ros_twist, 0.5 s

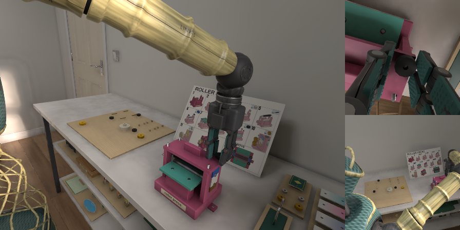R 911 -472 168, 0 0 -100, 51 -86 1, 30. Base. Camera 635 -856 442, 30 89 -35, 95 -29 7

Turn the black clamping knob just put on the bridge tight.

twist: {linear: {x: 0.012, y: -0.016, z: 0.000}, angular: {x: 0.00, y: 0.00, z: 0.00}}
gripper: {position: 0.029}
cmd_vel: {linear: {x: 0.001, y: 0.000}, angular: {z: 0.002}}
